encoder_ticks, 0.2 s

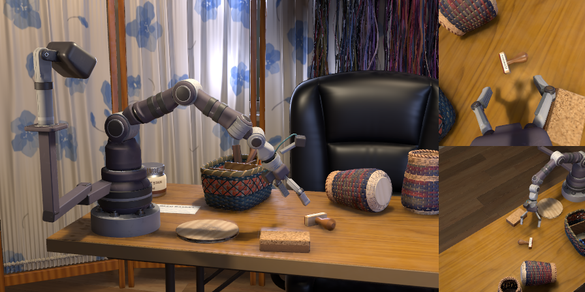R joints 4 57 1 74 -24 21 -30, 411 71 832, 44 38 -82, 65 -76 0, 78. Camera 599 -1331 1216, -26 95 -18, 97 26 -1
2094,2692,2061,2889,1770,2284,1709,78

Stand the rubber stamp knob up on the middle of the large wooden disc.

2062,2781,2083,2726,1780,2372,1723,78
